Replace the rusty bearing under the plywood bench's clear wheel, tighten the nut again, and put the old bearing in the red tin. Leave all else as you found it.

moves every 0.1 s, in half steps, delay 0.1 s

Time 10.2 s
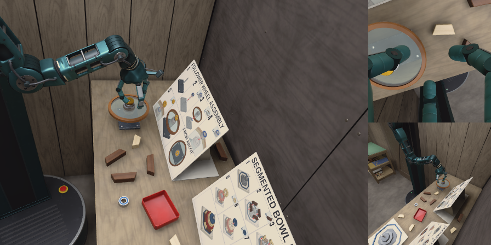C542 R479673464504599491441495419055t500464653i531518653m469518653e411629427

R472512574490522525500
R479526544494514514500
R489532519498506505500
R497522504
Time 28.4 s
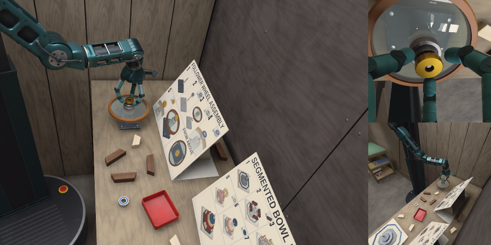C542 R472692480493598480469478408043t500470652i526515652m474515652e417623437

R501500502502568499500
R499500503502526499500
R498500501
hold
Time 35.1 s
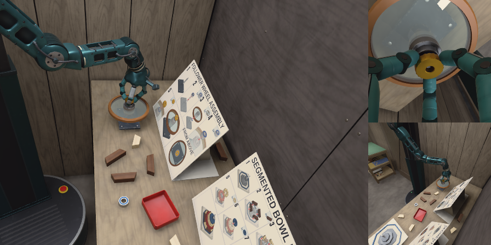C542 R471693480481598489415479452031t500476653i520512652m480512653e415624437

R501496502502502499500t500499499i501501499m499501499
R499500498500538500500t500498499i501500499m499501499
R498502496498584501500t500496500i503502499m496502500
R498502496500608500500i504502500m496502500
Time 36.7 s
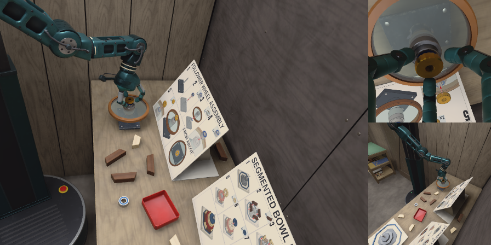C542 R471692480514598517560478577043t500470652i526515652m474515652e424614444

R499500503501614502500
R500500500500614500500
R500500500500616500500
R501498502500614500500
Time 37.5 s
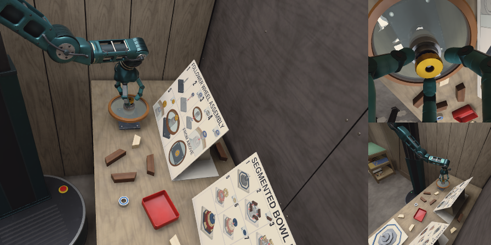C542 R471692480514598485569479430043t500470652i526515652m474515652e421619439

R502500499500614500500
R502500499500614500500
R502500499500614500500
R502500499502614499500
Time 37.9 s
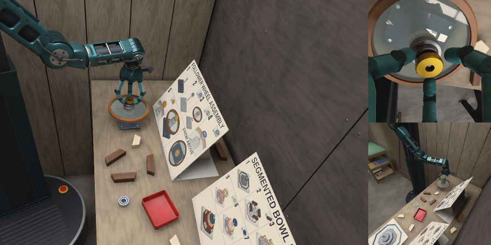C542 R471692480498598478493478403043t500470652i526515652m474515652e418622437

R502500499501610497500
R500500500499576498500
R499500503500532500500
hold
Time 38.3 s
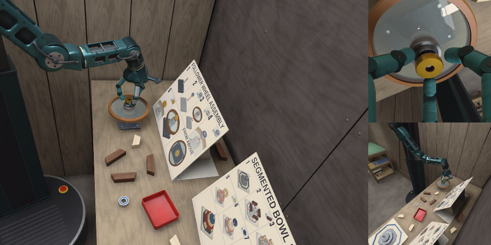C542 R472692480486598484435479427043t500470652i526515652m474515652e416623437

hold
hold
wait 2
R498502496
hold
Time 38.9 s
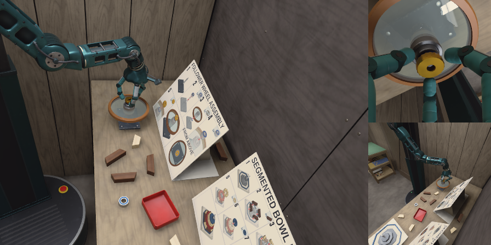C542 R472692480486598484434479428043t500470652i526515652m474515652e416624437

hold
hold
Rt500504500i497498500m503498500
Rt500505500
Ri496498500m503498500
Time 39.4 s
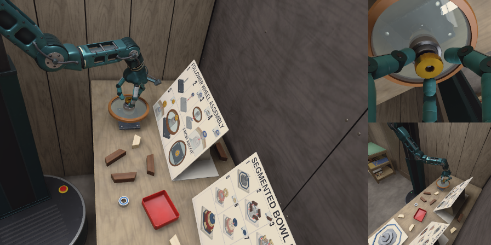C542 R471692480486598484434479428038t500473652i524514652m476514652e415624437

Rt500505500i496498500m504498500
Rt500499500i496498500
Rt500499500i496498501m503498501
Rt500504499i498499499m502499499
Rt500512496i489493495m511493495
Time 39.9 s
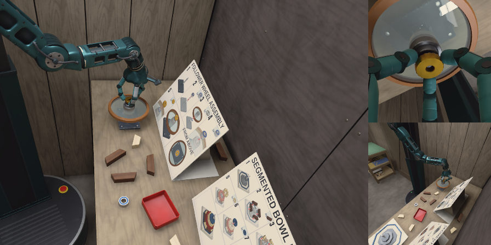C542 R471692479486598484434479428033t500474653i521512653m479512653e415624437

Rt500516494i483490491m517490491
Ri483490491
R498498501500482500500t500515494
R498498501500440500500m517491491
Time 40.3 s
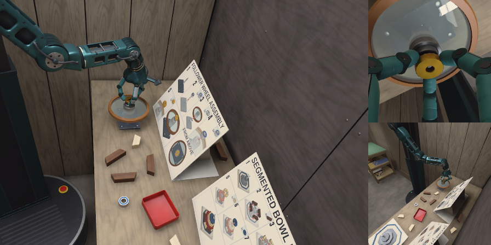C542 R471693480487598484438479424030t500476652i520511652m480511652e415624437

R496498502500402500500t500515493i483490491
R496498500500388500500t500516493i481490490m518490490
R496498500502386499500t500518492i479488488m520489489
R496498500501384502500t500520491i477487487m522488488
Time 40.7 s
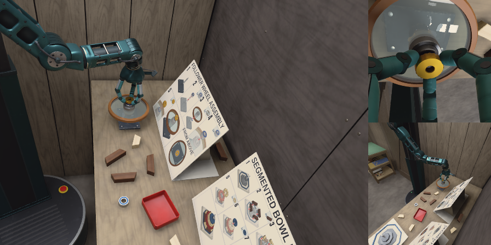C542 R471693480502598479508479403029t500476652i520511652m481511651e418622437

R496498497501384502500
R496498497501386502500m522488488
R496498497500386500500i477488487m522488488
R496498497500386500500
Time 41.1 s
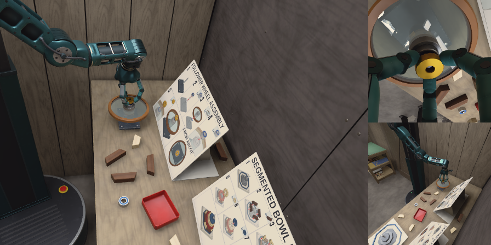C542 R471693480518598488579479442029t500477652i520511652m481511651e422618439

R498498496498384501500
R498498496498384501500
R498498496498386501500
R500498496499386503500i477488487m522489488
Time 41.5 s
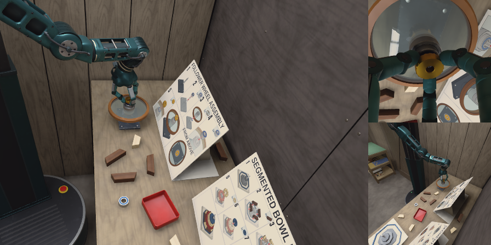C542 R471693480521598505595478522029t500477652i520511652m481511651e424615443

R500498496498386501500i477488487m522489488
R501498497500386500500i477488487m522489488
R501498497500386500500i477488487m522489488
R501498497500386500500i477488487m522489488
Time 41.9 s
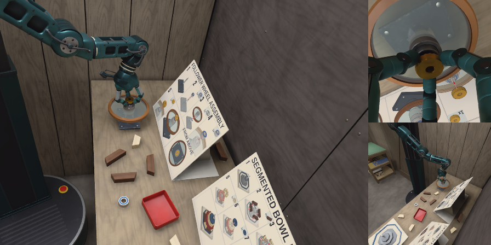C542 R471693479510598519546478586029t500477652i520511652m481511651e424614444

R502498499499386498500i477488487m522489488
R502498499499386498500i477488487m522489488
R502498499499384498500i477488487m522489488
R503498501499384498500i477489487m522489488
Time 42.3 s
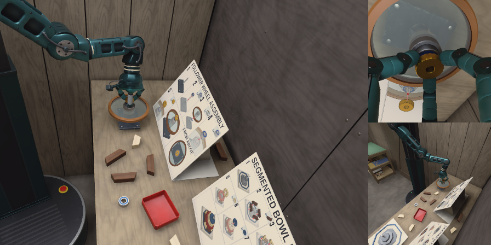C542 R471693479492598520466478591029t500477652i519511652m480511651e420618443

R503498501499386498500i477489487m522490488
R501498502500386500500i477489487m522490488
R501498502502384499500t500519490i477489487m523490488
R501498502502384499500i477489487m523490488
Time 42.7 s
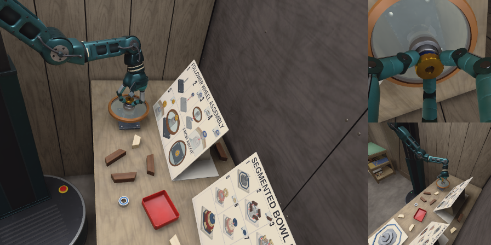C542 R471693479479598507409478534029t500477652i519511652m480511651e416621440

R499498503502386499500i477489487m523490488
R499498503502386499500i477489487m523490488
R499498503504404498500i477489487m523490488
R501498502504446498500i478489487m523490488
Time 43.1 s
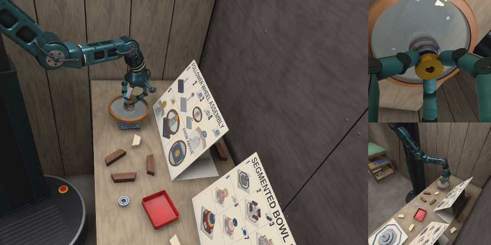C542 R471693479481598490412479458029t500477652i519511652m480511651e415623438

Ri477489488m523490488
Ri477490488m523490488
Rt500520491i477490488m523490488
Rt500512495i486494494m514494494
R500496500t500502499i497499499m503499499
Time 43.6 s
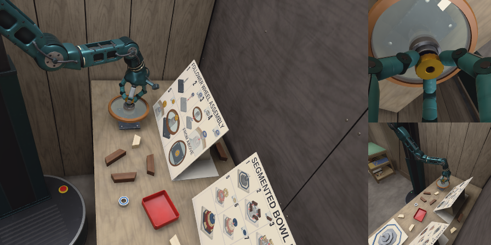C542 R471692479482598489415479451029t500477652i519511652m480511652e415624437

Rt500499500i501500500m499500500
Rt500499500i501501500
R500500500502518499500t500499500i501501500m499501500
R499500498502564495500t500498500i502501500m499501500
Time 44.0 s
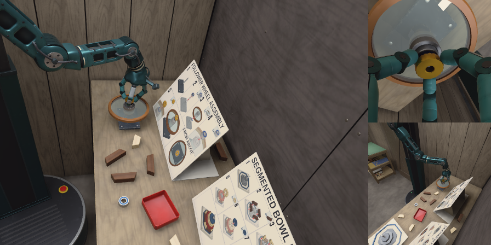C542 R472692479482598491413480456034t500474652i521512652m478513652e414624437

R496498497504602489500t500496499i503502499m498501499
R497498499502614486500m498501499
R497498499497616486500t500499500i502501500
R496500502494618487500t500500501i502501501m498501501
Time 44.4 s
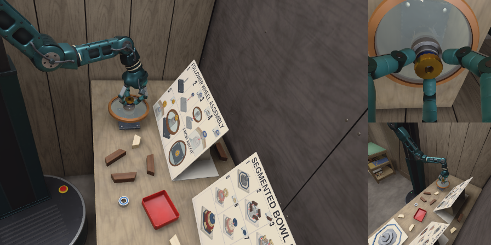C542 R471692479489599504406488532040t500471652i524514651m476514651e412624439

R499498503492614488500t500500501
R499498503491600491500
R500498504490586494500t500499500
R499498503491566496500
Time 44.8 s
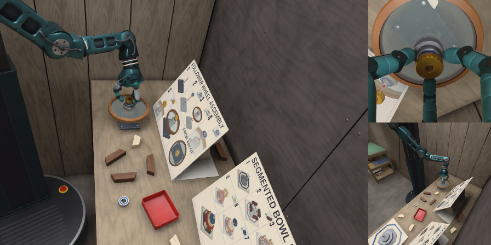C542 R471692480499600502453498588042t500471653i525515652m474515652e418615449

R500498500495534498500i501500500
R499500498498510501500
hold
hold
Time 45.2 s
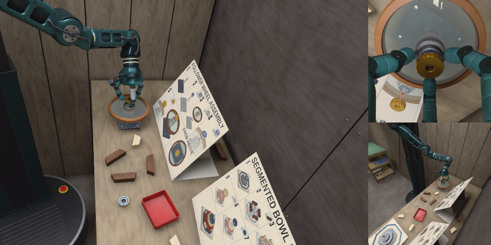C542 R471692479500600500467500595043t500470652i526515652m474515652e422610453

Rt500505500i496498500m504498500
hold
Rt500505500i496498500m504497500
Rt500505500i496497500m504497500
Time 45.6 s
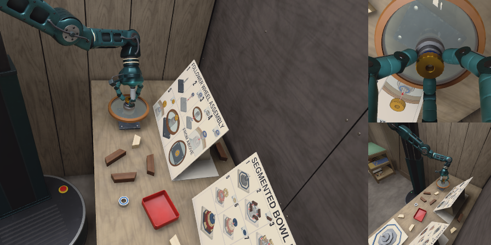C542 R471692479500600500467500594035t500475652i523513652m478513653e422610453

Rt500505500i496497500m505497500
Rt500503498i496498498m504498498
Rt500509496i488493494m512493494
R498500501t500515493i480489489m520489489
R498498501500484500500t500517492i479488488m522487487
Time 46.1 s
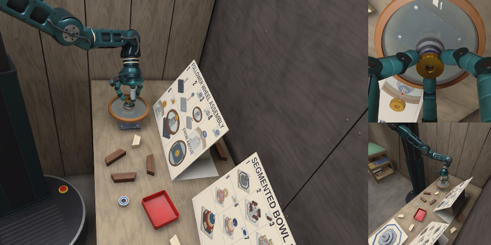C542 R471692479500600500467500594031t500477652i521512652m479512652e422610453

R498498501500448500500m521488488
R498498501501420502500
R497496499503400501500
R497498499502388499500
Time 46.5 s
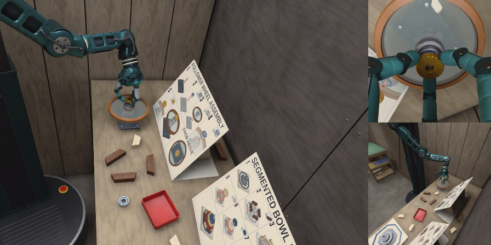C542 R471692479499600500424499565030t500477652i520512652m480512652e413621445

R497498499501384497500
R497496499500382500500
R497496499500388500500
R497498499502396499500
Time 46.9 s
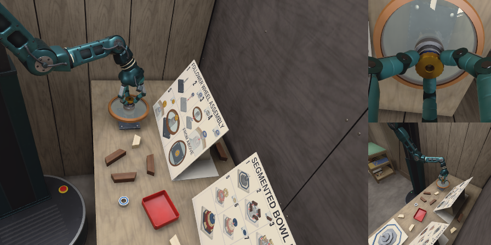C542 R471692480499600499401499486030t500477652i520512652m480512652e405630434

R497494499504418498500
R499492498502458499500
R499494498
R500496500501498502500
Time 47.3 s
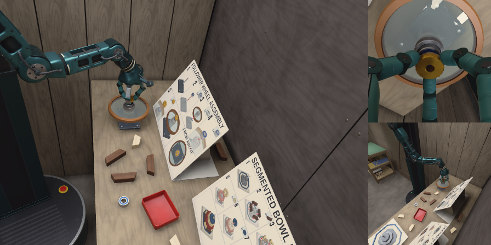C542 R471691479500600499413500451030t500477652i520512652m480512652e404631430

hold
hold
hold
hold
hold
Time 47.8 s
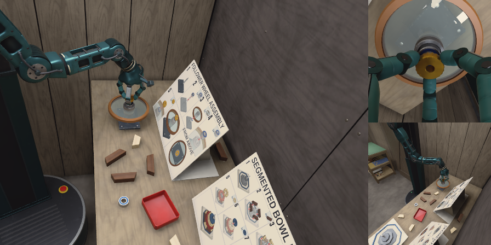C542 R471690479500600499413500450030t500477652i520512652m480512652e404631430

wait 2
R497474495500502500500
R492452484500506500500
R478462451500516500500
R464486418500526500500
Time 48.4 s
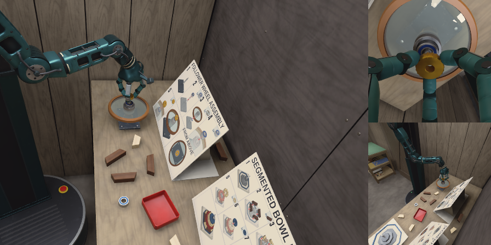C542 R470684477500600500412500453030t500477652i520512652m480512652e401633427

R455498400500532500500
R453500396500534500500
R454500398498532501500
R460502406498530501500
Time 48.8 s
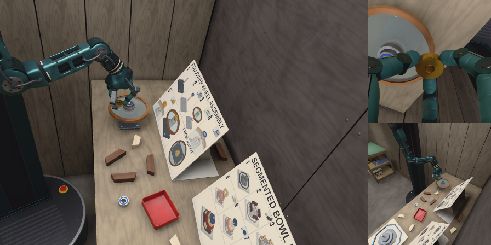C542 R461683456500600500403501475030t500477652i520512652m480512652e387638415

R471516432498522501500
R482526460498514501500
R493520481
hold
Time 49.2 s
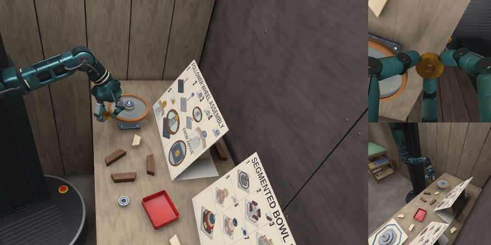C542 R455687443500600500401500489030t500477652i520512652m480512652e380639410

R500502500
hold
hold
R500506500e500508500
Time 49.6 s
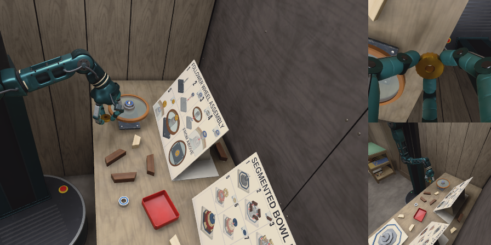C542 R455687443500600500401500489030t500477652i520512652m480512652e380639410

R500520500e500520500
R500534500e500534500
R500546500e500540500
R500550500e500542500
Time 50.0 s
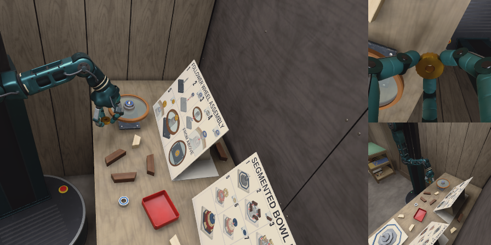C542 R455693443500600500401500489030t500477652i520512652m480512652e380645410

R500546500e500542500
R500542500e500542500
R500540500e500542500
R500540500e500542500
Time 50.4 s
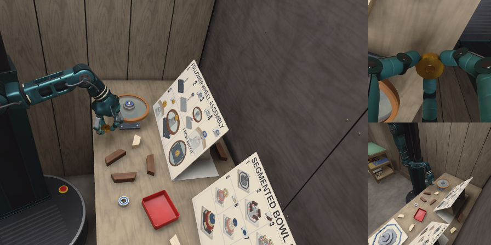C542 R455703443500600500401500489030t500477652i520512652m480512652e380654410

R500540500e500542500
R500540500e500542500
R500540500e500542500
R500538500e500542500
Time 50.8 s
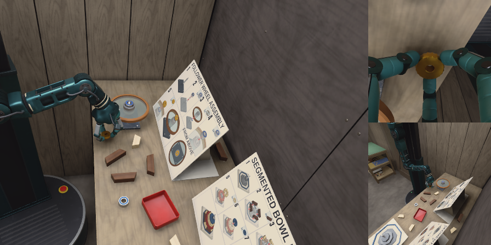C542 R455712443500600500401500489030t500477652i520512652m480512652e380663410

R500528500e500542500
R500514500e500526500
hold
hold
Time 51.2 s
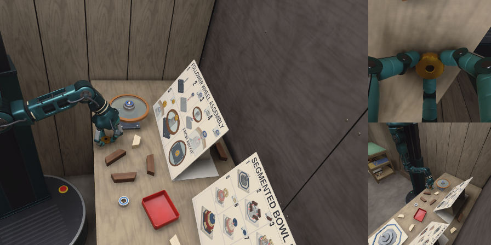C542 R455717443500600500401500489030t500477652i520512652m480512652e380669410

hold
hold
Rt500510496i486492494m514492494
R499498498t500502499i497498499m503498499
Rt500499500i501500500m499500500
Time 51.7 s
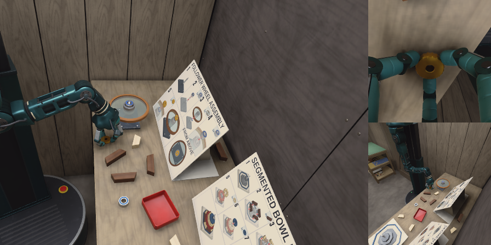C542 R455717443500600500401500489030t500477652i521512652m479512652e380669410

R500498500t500499500i501501500m499501500
R500484500t500498500i501501500m499501500
R500464500t500498500i502501500m498501500
R498440501t500493500i506503500m494503500
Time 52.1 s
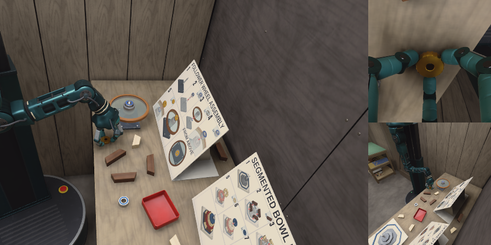C542 R455715443500600500401500489035t500475652i523513652m477513653e380669410

R498422501t500489500i509505500m491505500
R502412504
R505412511501498502500i505503500m495503500
R514420533501494502500
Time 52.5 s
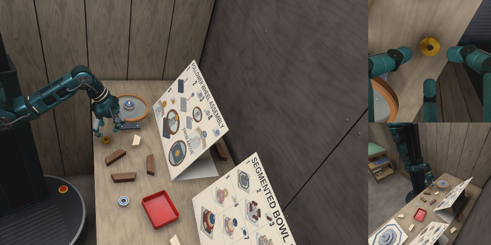C542 R455698444501600500401501489054t500464652i530518652m469518653e386668413

R526432556498490501500
R536456576498486501500
R540480590501484502500
R540494594500484500500
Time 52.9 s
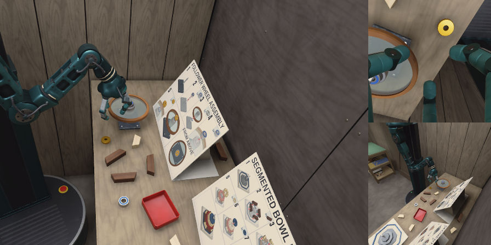C542 R461686457500600500402500481057t500463652i532518653m468518653e400664424

R539502592500484500500
R538516586502484499500
R533530575502488499500
R520548546502492499500
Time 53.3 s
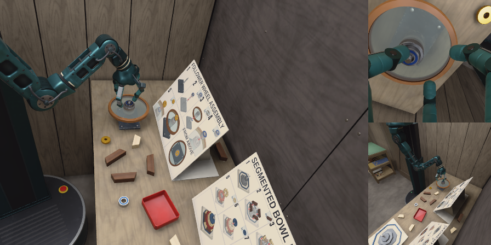C542 R469687476499600499405499469057t500463652i532518653m468518653e408658434

R508560516
R499554498
R498536496
R499516498
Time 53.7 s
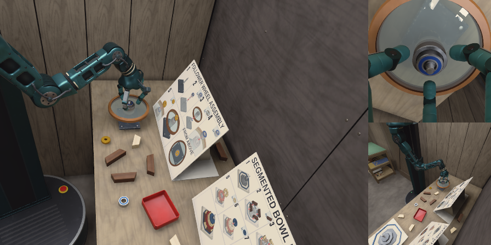C542 R471698480499600499406499467057t500463652i532518653m468518653e406659433

R499506498
hold
hold
Rt500504500i496497500m504497500
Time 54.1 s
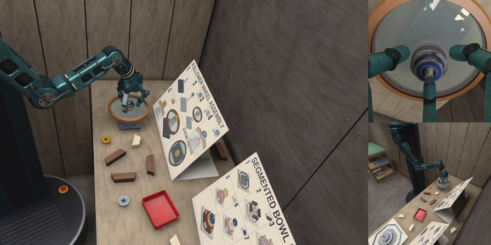C542 R471699479500600500406500467057t500463652i532518652m468518653e406659433

hold
Rt500504500
Rt500504500i496497500m504497500
Rt500504500i496498500m504497500
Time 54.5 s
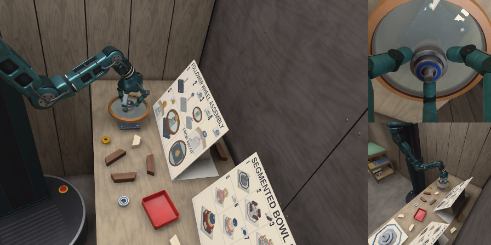C542 R471699479500600500406500467047t500468652i528516652m472516652e406659433

Rt500501500i496498500m504497500
Ri499499500m501499500
Rt500508497i489494495m511494495
Rt500517494i479488490m521488490
Rt500522491i473484485m527484485
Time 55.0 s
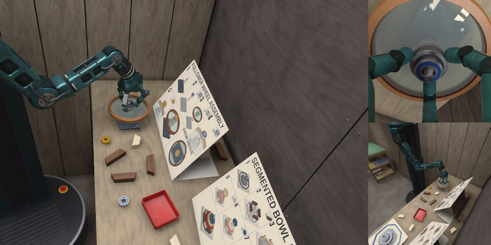C542 R471699479500600500406500467042t500470652i525514652m475515652e406659433

R500488500i474485486m526485486
R500470500
R501444502
R500422500
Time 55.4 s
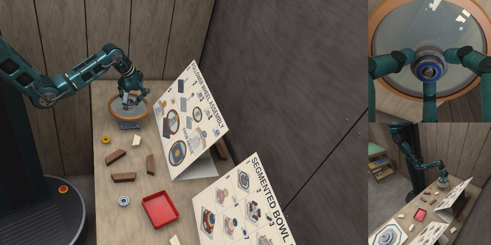C542 R471694479500600500406500467041t500471652i525514652m475514652e407659434

R495412512500498500500
R486418534500494500500
R474442560500486500500
R463472583500480500500
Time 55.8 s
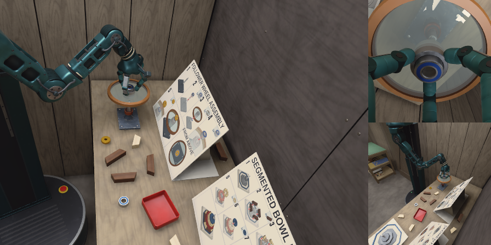C542 R468678486500600500407500462041t500471652i525514652m475514652e411654441

R458492595500478500500
R457498597500478500500
R459508592500480500500
R460528587502480499500
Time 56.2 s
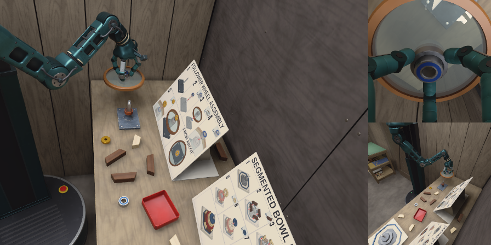C542 R460679507500600499415500448041t500471652i525514652m475514652e409650451

R469554567503484501500
R483576538
R495590513502498499500
R498594501
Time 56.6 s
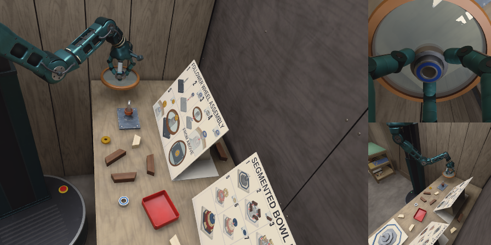C542 R456694517500600499419499442041t500471652i525514652m475514652e406650453

R500584496
R500568496
R501548497
R502530499
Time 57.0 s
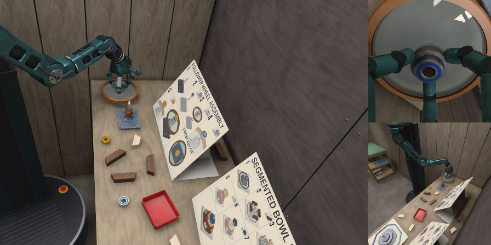C542 R455709517500600500419500442041t500471652i525514652m475514652e405651451

R501516497
R499504498
hold
hold
R500498500t500510496i486492494m514492494
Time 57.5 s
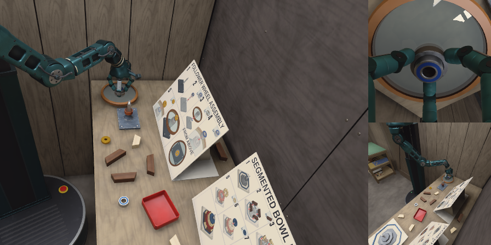C542 R455712517500600500419500442042t500470652i525514652m475515652e405651451

Rt500501500i499500500m501500500
Rt500499500i501500500m499500500
R500496500t500499500i501501500m499501500
R500476500t500498500i501501500m499501500
R499450498t500498500i502501500m498501500
R501424493i503501500m498501500
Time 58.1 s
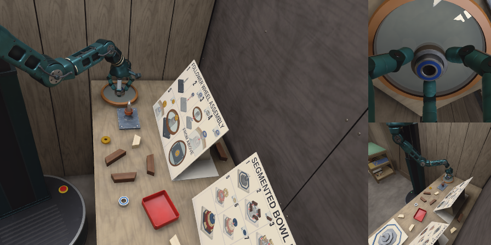C542 R456708517500600500419501442046t500468652i527516652m473516652e405651451

R505412484498502501500t500498500m498501500
R515414463498508501500i502501500m498501500
R526424440498514501500
R536450420499518503500t500499500
